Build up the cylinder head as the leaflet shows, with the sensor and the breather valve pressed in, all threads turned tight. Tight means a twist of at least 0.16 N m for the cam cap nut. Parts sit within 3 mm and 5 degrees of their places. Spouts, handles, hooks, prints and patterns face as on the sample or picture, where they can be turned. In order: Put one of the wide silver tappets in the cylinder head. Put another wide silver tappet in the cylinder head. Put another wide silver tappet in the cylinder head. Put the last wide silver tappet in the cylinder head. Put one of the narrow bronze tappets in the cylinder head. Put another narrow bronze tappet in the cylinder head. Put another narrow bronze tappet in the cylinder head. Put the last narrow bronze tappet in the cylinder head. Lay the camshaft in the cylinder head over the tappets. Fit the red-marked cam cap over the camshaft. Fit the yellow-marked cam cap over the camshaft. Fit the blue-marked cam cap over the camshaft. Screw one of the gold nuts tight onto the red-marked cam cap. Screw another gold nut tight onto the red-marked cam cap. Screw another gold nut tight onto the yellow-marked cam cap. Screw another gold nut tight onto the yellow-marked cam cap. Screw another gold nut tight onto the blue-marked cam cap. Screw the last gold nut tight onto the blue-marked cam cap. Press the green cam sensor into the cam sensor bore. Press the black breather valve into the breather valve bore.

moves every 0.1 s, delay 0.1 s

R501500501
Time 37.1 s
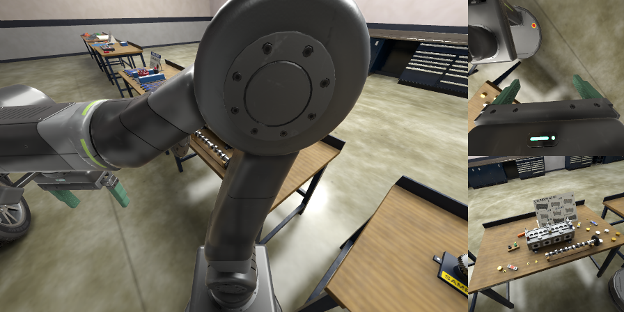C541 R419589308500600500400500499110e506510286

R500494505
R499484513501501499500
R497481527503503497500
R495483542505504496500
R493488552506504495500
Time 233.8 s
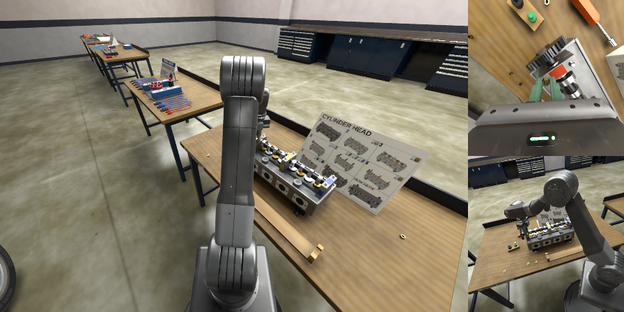C541 R529630430500600500599500510015e504531351

hold
hold
hold
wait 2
R497488496500496500500
R493478492500490500500
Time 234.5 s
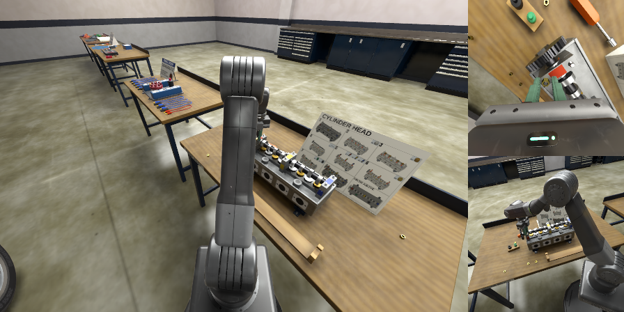C541 R529630430500600500599500510023e504530349

R483482483501479500500
R473494474500468500500
R472504473500463500500
R476511477500462500510
R479515480500462500500
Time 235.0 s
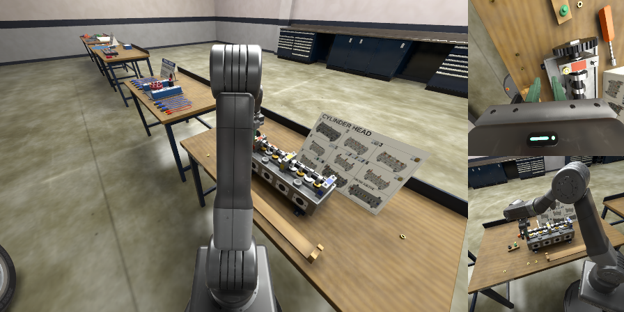C541 R518626420500600500581500559023e499523339

R481518482500462500500
R484519483500463500500
R485520485500463500500
R486521486500462500500
R487523487500462500500
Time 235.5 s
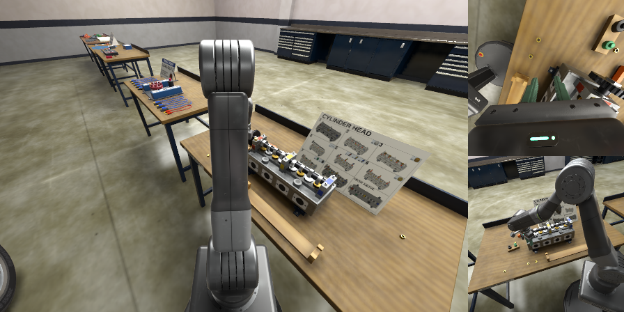C541 R508636411500600500522500598033e495523338

R488524487500462501500
R488524488500462501500
R489526489500462500500
R490529489500463500500
R491533490500463500500
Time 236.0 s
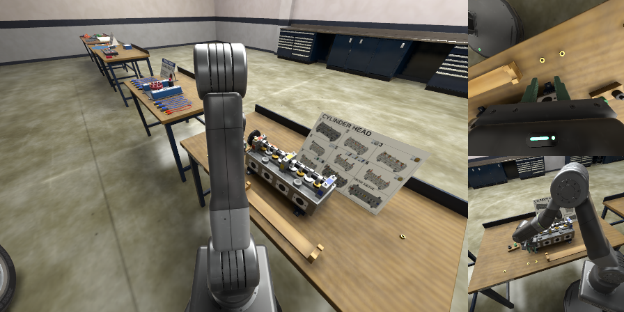C541 R502651405500600500451500587033e492526343

R493535492500465500500
R495532495500472500500
R497526496500480500500
R499514498501490500500
hold
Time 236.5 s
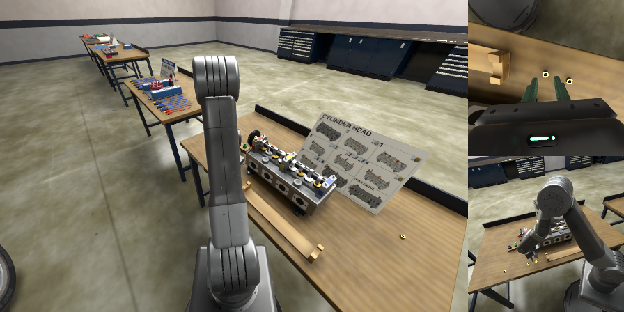C541 R499668402500600499414501551033e489532351

hold
R501508499500502500500
R501517499500503500500
R501518499
R500514498
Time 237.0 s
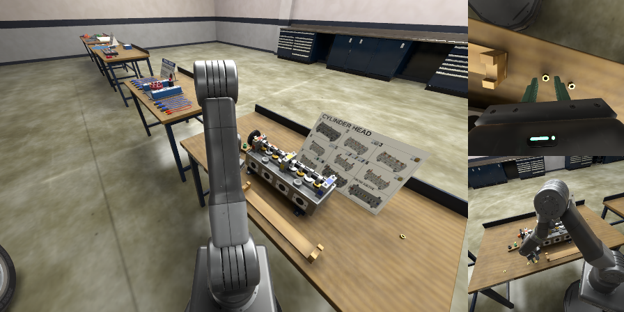C541 R499673402500600500415500552033e489535356

R500508498
hold
hold
R500499499500500500467
hold
hold
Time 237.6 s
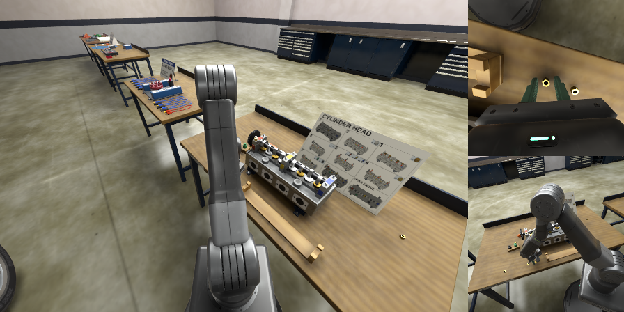C541 R499676402500600500415500552033e488537357

hold
hold
hold
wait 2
R500487500500494500500
R500473500500487500500
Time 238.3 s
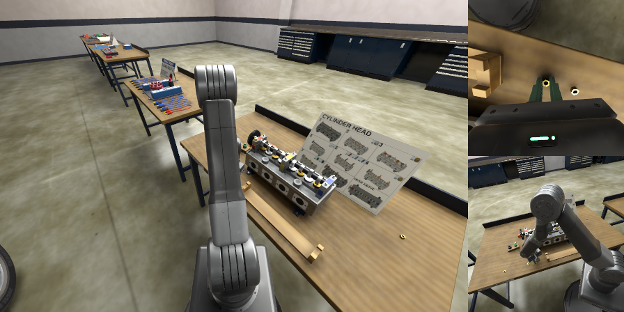C541 R499675402500600500414500551013e489535356

R500462499500477500500
R501457499500468500500
R501457500500464500500
R502460501500464500500
R504464503500464500500
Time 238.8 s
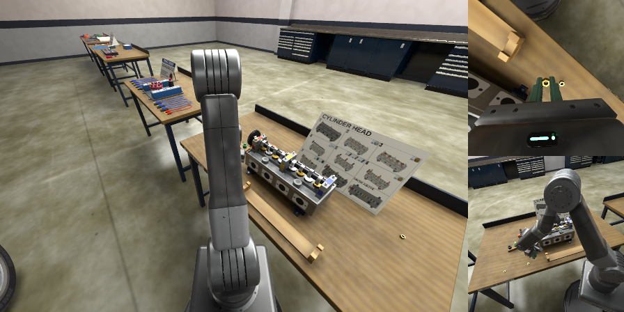C541 R499654402500600500400500500013e491524341

R506466504499463500500
R507468506500463500500
R509471507500464500500
R512473509500464500500
R513475512500463500500
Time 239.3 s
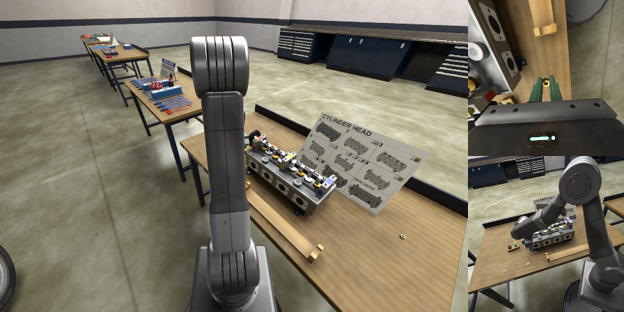C541 R503636406500600500423500436013e494520333

R515478514500463500500
R517481515501463500500
R519484516501463500500
R520486517500463500500
R521489519500464499500
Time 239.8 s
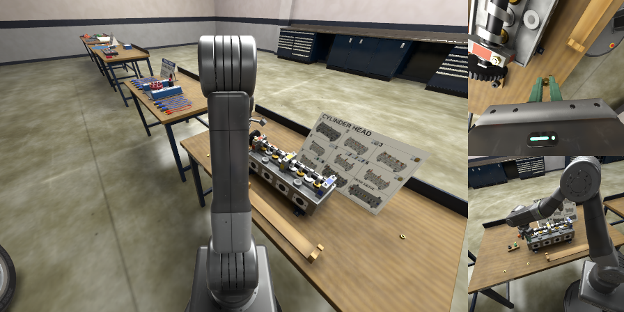C541 R512626414500600500484500401013e498522336

R522491520501464499500
R524493521501463500500
R525494522501463500500
R526495523500463500500
R528496525500463500500
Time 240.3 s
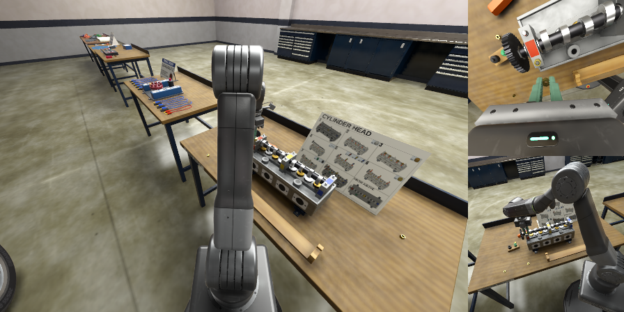C541 R526622426500600500551500414013e503527345

R530500527501464500500
R531504527501467500500
R523509520501476500500
R512514511500486500500
R505509504501493499500
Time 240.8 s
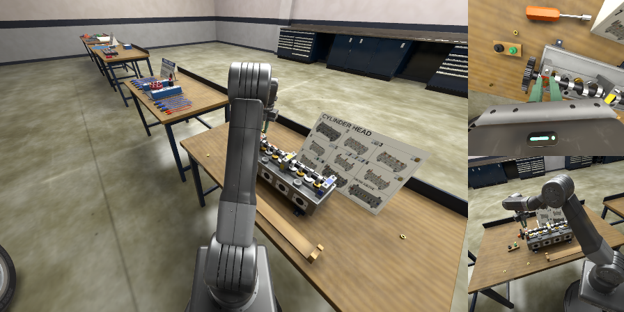C541 R540624439499600500589501455013e510537357

hold
hold
hold
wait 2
R499500499
hold
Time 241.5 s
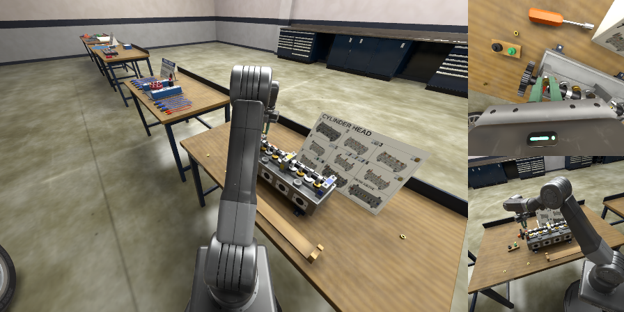C541 R541626440500600501591500459013e510537357

R499502498
R499503498
R499504499
R499504499
R500504499
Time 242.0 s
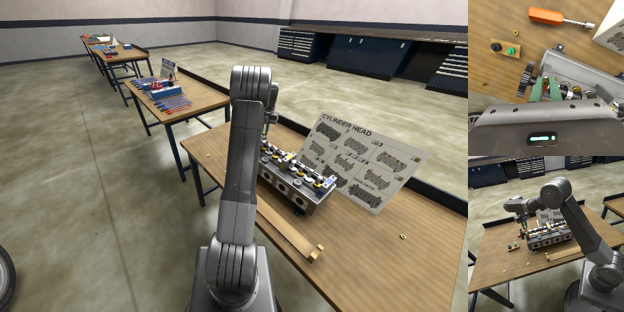C541 R541628440500600501591500459013e510538358

R500504499
R500503499
hold
hold
R499501499499511500500
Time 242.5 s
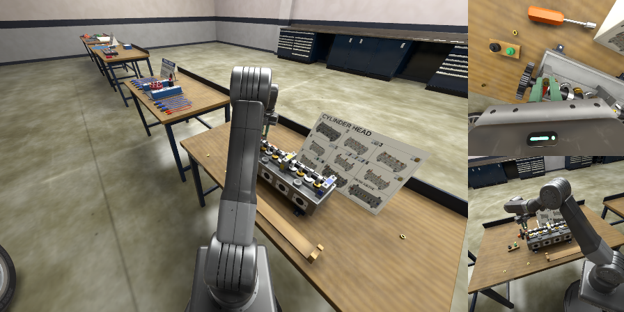C541 R541629440500600501591500459013e510538358

R499501499499524500500
R499501499500538500500
R499501499500549500500
R499501499500554500500
R499501499500555500500
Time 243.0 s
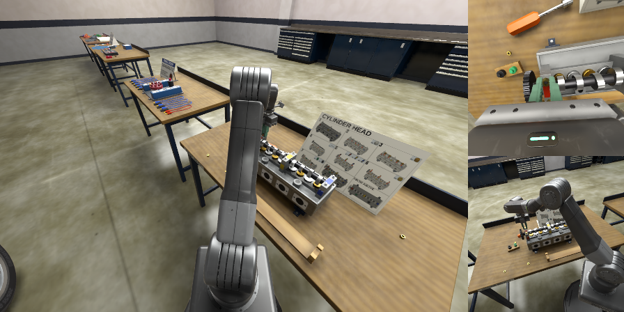C541 R541629440500600500539500408013e510538358

R499501499500555501500
R499501499500555501500
R499501499500556500500
R499501499500556500500
R499501499500555500500
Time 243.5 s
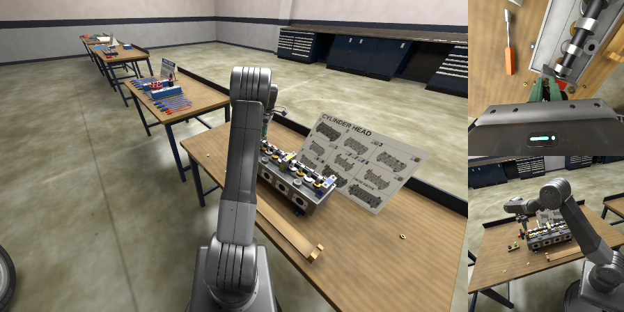C541 R541629440500600500440500420013e510538358

R499501499500555500500
R499501499500555500500
R499501499500555500500
R499501499500556500500
R499501499500556500500
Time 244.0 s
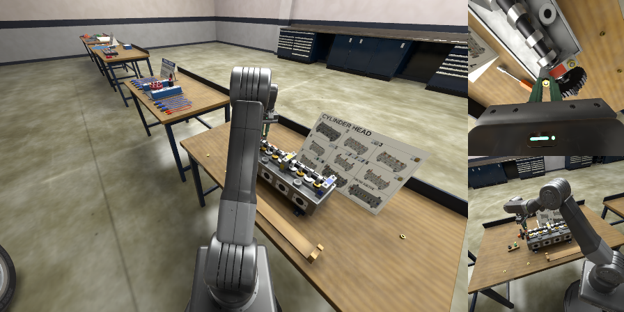C541 R541629440501600500401501512013e510538359

R500501499500555500500
R500501499500555500500
R499501499500555500500
R499501499500555500500
R499501499500556500500
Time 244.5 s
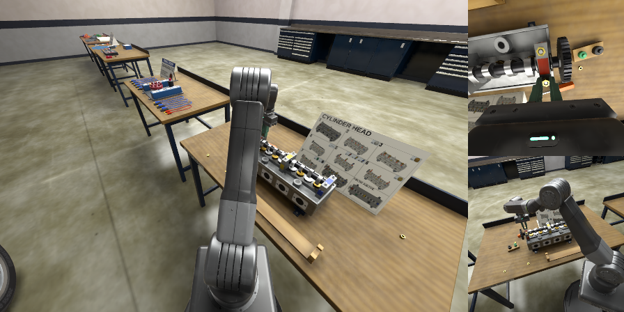C541 R541629440500600499460501592013e510538359

R499501499500556500500
R500501499500555500500
R500500499500555500500
R500500499500555500500
R499500499500555500500
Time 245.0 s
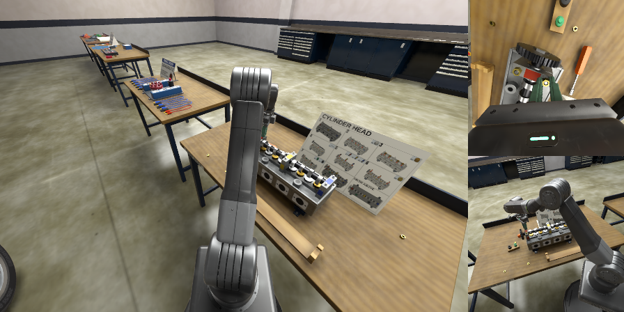C541 R541629440500600500560500580013e510538359

R499500499500555500500
R499500499500553500500
R499500499500543500500
R499500499500530500500
R499500499500515500500
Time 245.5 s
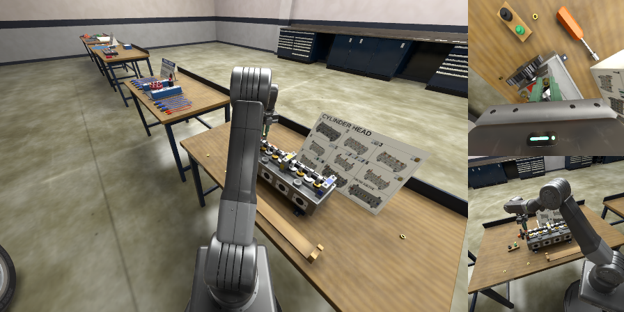C541 R541629440500600500600500507013e510538358

hold
R499500499500501500500
hold
hold
R499500499500500500510
R499500499500500500508
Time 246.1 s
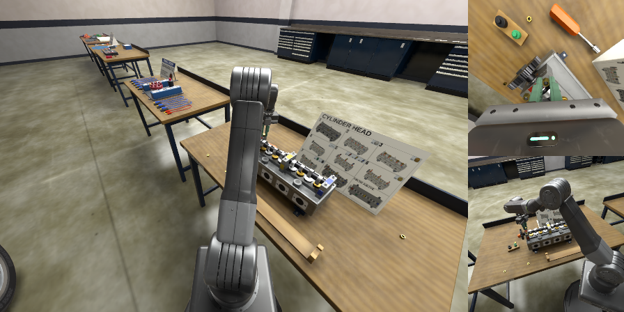C541 R541629440500600500600500502013e510538358

hold
hold
R500499499500498500500
R501499499500492500500
R501498499500484500500
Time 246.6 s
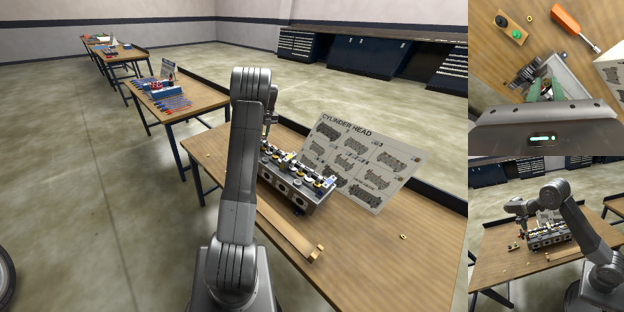C541 R541630440500600500600500505021e510538359

R500498498500476500500
R499499498500469500500
R499499499501459500500
R499499500501450500500
R500499499500446500500
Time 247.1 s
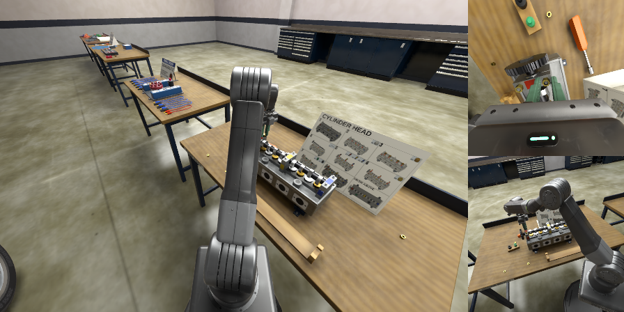C541 R541629440500600500579500561021e510538358

R500500499500445500500
R500500499500446500500
R499499499500446500500
R499499499500445500500
R500499499500445500500
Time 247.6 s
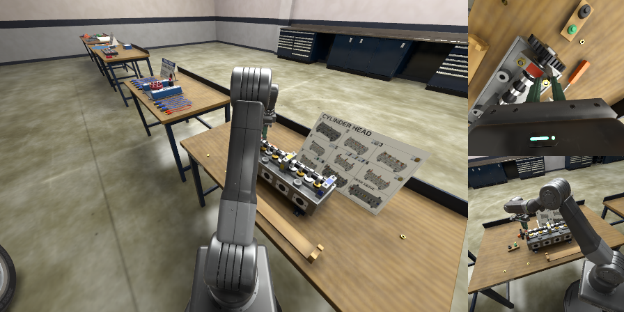C541 R541630440500600500487500599021e510538358

R500499499500446500500
R500499499500446500500
R499499499500445500500
R499499499500445500500
R499499499501445500500
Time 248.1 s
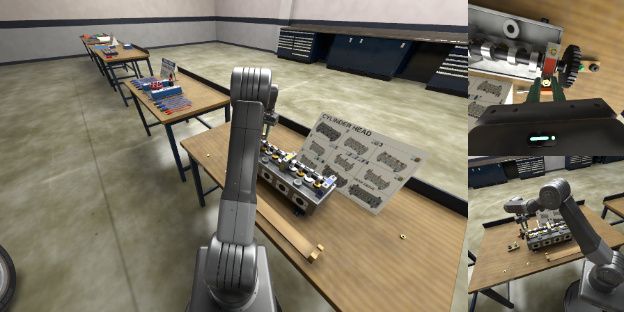C541 R541630440500600499408500538021e510538359

R500499499501446500500
R500499498500446500500
R500499499500445500500
R499500499500445500500
R499500499500446499500
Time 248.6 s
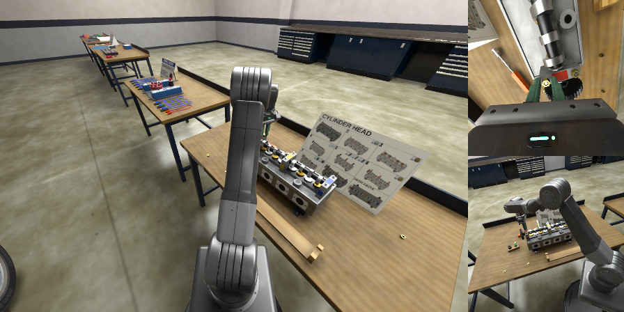C541 R541629440500600500421500439021e510538358

R499499499501446499500
R500498499501445500500
R500499499500445500500
R500500499500447500500
R499499499500455500500
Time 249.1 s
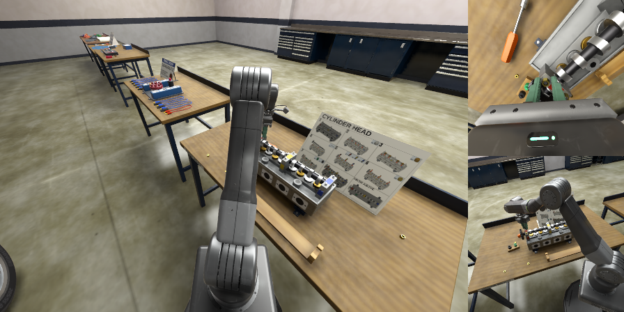C541 R541630440500600500512500401021e510538358

R499499499500465500500
R499499499500481500500
R500499499500494500500
R500499499
R500499499500500500479
